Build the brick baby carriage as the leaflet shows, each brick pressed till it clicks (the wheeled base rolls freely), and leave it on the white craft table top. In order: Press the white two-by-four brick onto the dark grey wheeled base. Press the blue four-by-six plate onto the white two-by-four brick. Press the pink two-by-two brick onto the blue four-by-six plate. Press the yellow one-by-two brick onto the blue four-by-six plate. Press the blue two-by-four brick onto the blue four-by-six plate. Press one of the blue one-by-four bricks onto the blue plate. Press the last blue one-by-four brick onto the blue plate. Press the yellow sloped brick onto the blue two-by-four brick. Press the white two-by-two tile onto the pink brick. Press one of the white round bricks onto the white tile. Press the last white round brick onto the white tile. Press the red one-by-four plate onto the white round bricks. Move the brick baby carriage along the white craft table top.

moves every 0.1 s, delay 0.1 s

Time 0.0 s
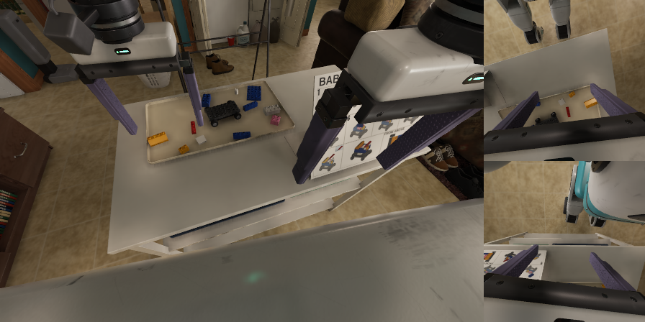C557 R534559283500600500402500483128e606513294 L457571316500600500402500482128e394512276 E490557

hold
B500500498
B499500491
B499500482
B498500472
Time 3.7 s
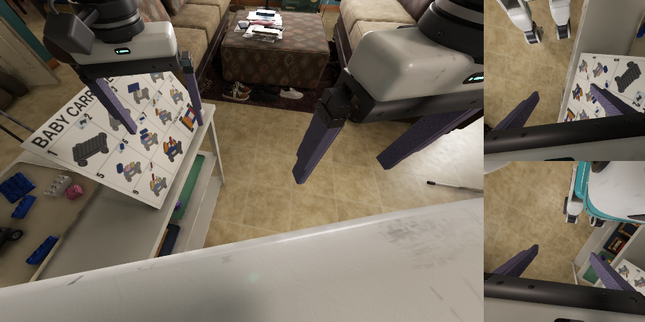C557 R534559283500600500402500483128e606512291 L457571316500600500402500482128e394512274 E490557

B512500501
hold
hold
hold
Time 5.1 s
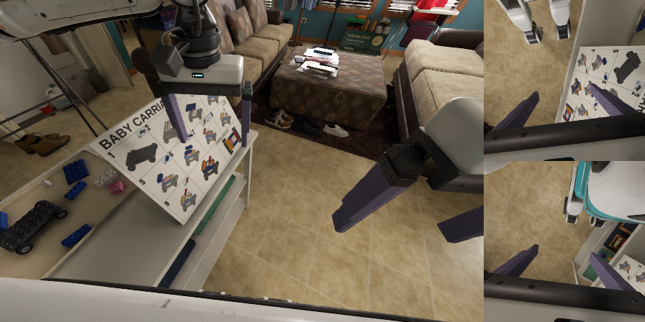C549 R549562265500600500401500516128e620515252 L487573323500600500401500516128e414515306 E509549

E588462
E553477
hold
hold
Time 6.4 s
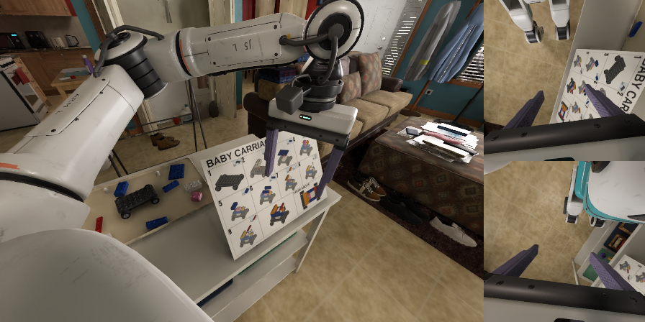C538 R559566237500600501418500558128e617519194 L521567321500600500414500551088e448515332 E535538

L461471527500488500500e464491496
L457481529500488501500e459490493
L455492531500488501500e458496493
L454498533500488500500
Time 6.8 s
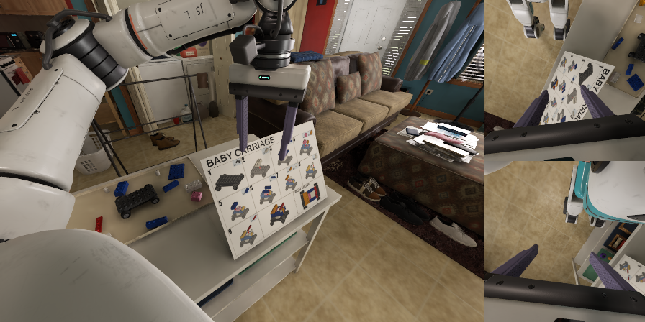C538 R559566237500600501418499558128e617519194 L506559332500600500407500537079e436512331 E535538

L454500533500488500500
L453500533500488501500
L453500533500488501500
L454500533501488501500e472509491
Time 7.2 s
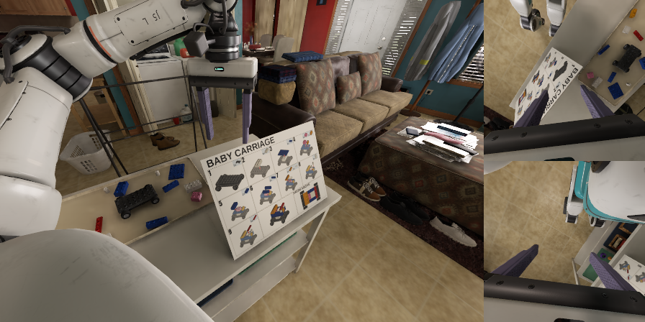C538 R559566237500600501418499558128e617519194 L483558348501600499401501517079e415518328 E535538

L454501533501489501500e476508491
L454500533500489501500e480507492
L454500533500488501500
L455500532501488500500
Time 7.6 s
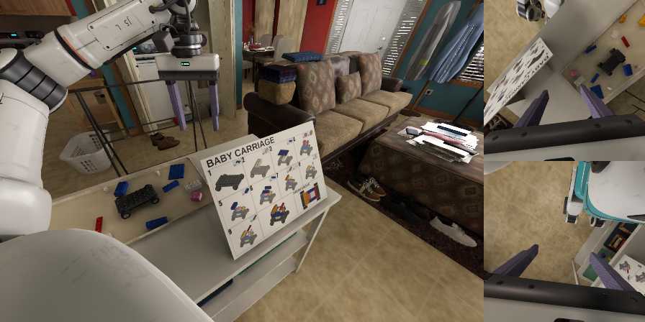C538 R559566237500600501418499558128e617519194 L465559361500600499400500502079e408521325 E535538

L457503530501489501500
L467511524501489501500
L478522516500489501500
L489536509501489501500
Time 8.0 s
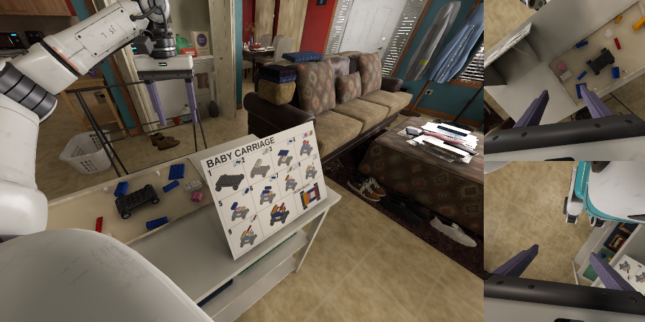C538 R559566237500600501418500558128e617519194 L448564373500600499402500482079e401526322 E535538

L496549503501489500500
L500555500500489500500
L501557500500488500500
L501557500500488500500
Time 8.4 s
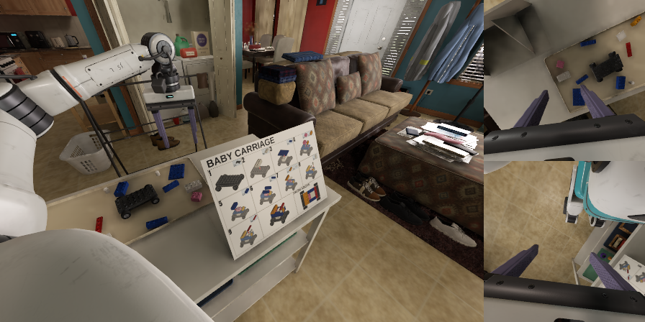C538 R559566237500600501418500558128e617519194 L447587374500600500406500465079e397533320 E535538

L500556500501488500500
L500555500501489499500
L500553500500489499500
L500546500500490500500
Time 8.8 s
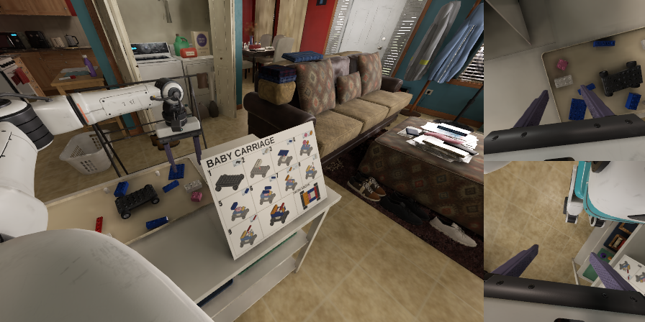C538 R559566237500600501418500558128e617519194 L447608374500600500413500451079e395538319 E535538

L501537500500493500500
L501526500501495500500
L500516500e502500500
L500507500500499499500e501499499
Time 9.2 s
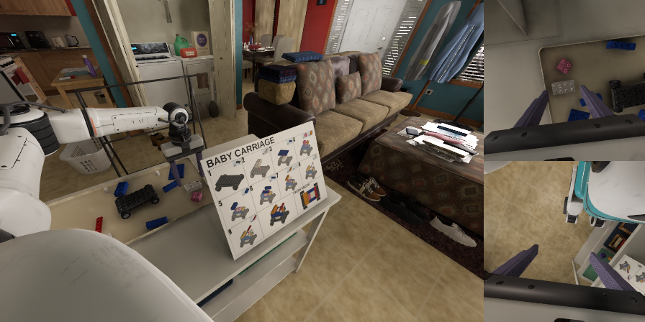C538 R559566237500600501418500558128e617519194 L447624374499600500418500443079e396541320 E535538

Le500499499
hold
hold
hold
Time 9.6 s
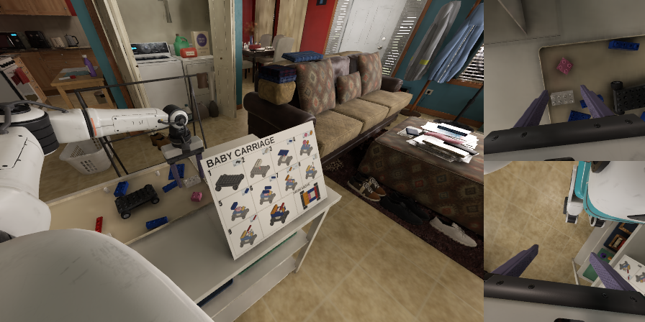C538 R559566237500600501418500558128e617519194 L447624374500600500418500442079e396540320 E535538

hold
L496504515
L492508527500500501500
L495508520
L499507507
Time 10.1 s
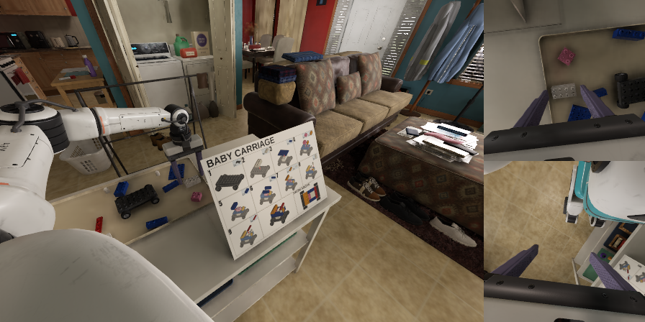C538 R559566237500600500418500558128e617519194 L445626381500600499418499442079e401541323 E535538

L499509501501500500500
L499512500
L500508500
hold
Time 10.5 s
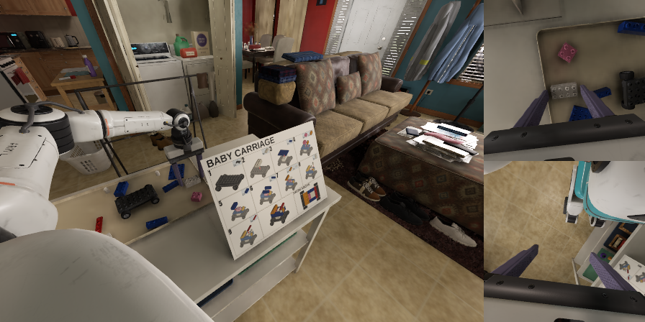C538 R559566237500600501418500558128e617519194 L445630381500600500418500442079e401542324 E535538

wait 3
L500500500500500500460
L500500500500500500460
L500500500500500500460
hold
hold
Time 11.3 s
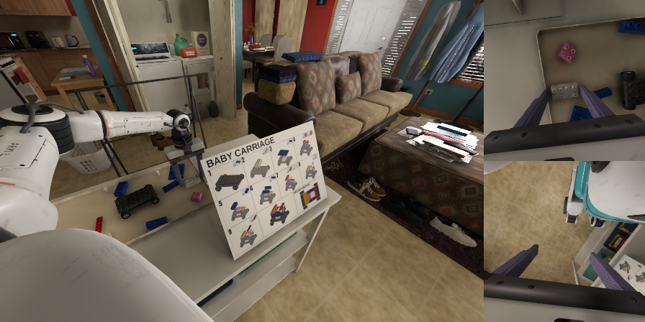C538 R559566237500600501418500558128e617519194 L445630381500600500418500442069e401542324 E535538

L500500500500500500460
L500500500500500500490
L500500500500500500490
L500500500500500500490
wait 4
L499492499500498500500
L496483497500495500500
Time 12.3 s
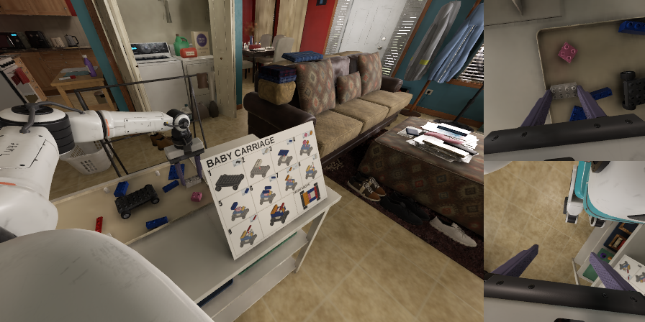C538 R559566237500600501418500558128e617519194 L445630381499600500418500442062e401542324 E535538

L489478493500486500500
L481478489500477500500
L476479486500471500500
L473482483499469500500
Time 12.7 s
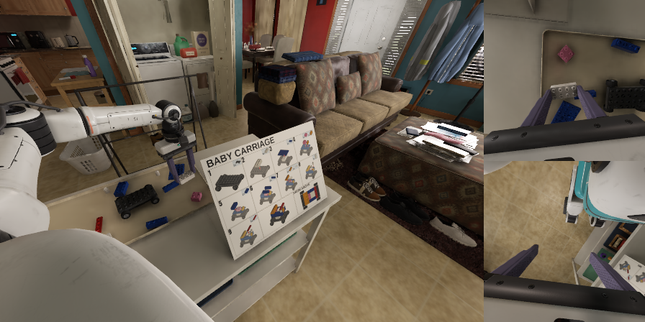C538 R559566237500600500418500558128e617519194 L439620378500600501436500423062e395540320 E535538

L471489482499468500500
L469495481500467500500
L468499481500467500500
L468500480500467500500
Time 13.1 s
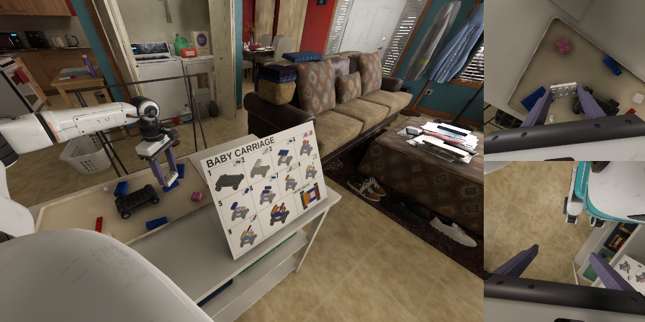C538 R559566237500600500418500558128e617519194 L424616369500600500486500401062e383542306 E535538

L468500480499467500500
L468500480499468500500e484509471
L469500481500468500500
L471501482500470500500
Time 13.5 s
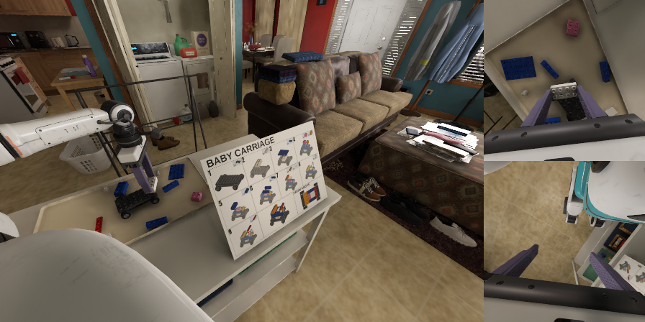C538 R559566237500600500418500558128e617519194 L412616361500600500528500404062e376544297 E535538

L474503484500474500500
L480504488500479500500
L487506493500486500500
L493508496499493500500
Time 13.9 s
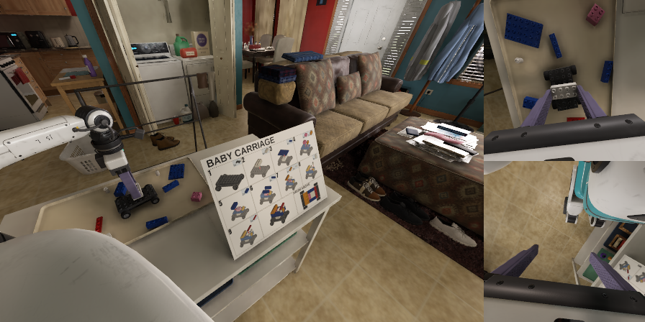C538 R559566237500600501418500558128e617519194 L402617355500600501561500421062e372546287 E535538

L497506498
hold
hold
L499501501500500501500
L499504501
